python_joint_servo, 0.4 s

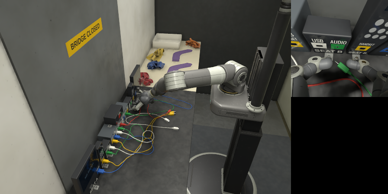R joints -44 79 -54 117 142 60 -41, 696 -58 27, 73 -6 -68, 1 -100 9, 30, tips 0 -28 158, 30 124 157, 0 26 160, -30 123 158. Torso joints 869. Camera 225 1206 1047, 24 -78 -58, -96 -27 -3
arm.servo_j([-0.762, 1.381, -0.942, 2.043, 2.473, 1.039, -0.707])
arm.gripper.move(0.030)
arm.move_thumb(0.000, -0.028, 0.158)
arm.move_index(0.030, 0.124, 0.157)
arm.move_middle(0.000, 0.026, 0.160)
arm.move_ring(-0.030, 0.123, 0.158)
torso.move(0.869)

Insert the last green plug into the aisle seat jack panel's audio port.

arm.servo_j([-0.750, 1.383, -0.926, 2.017, 2.504, 0.984, -0.662])
arm.gripper.move(0.031)
arm.move_index(0.030, 0.125, 0.157)
arm.move_ring(-0.030, 0.126, 0.156)
